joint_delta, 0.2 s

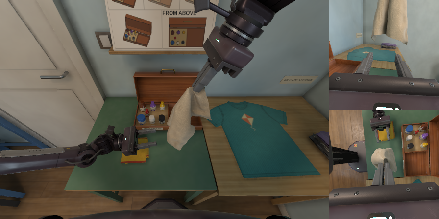R joints 147 44 -106 111 -72 54 80, 390 -85 1235, 0 37 -93, 100 0 0, 2. L joints 70 63 -122 111 32 44 63, 386 47 977, 9 -99 14, -100 -9 0, 50. Torso joints 721. Base. Head 0 48. Camera 133 1 1431, 67 0 -75, 0 -100 0

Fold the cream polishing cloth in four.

R505498500494494506496499 L484485512489519502512494 B500500500
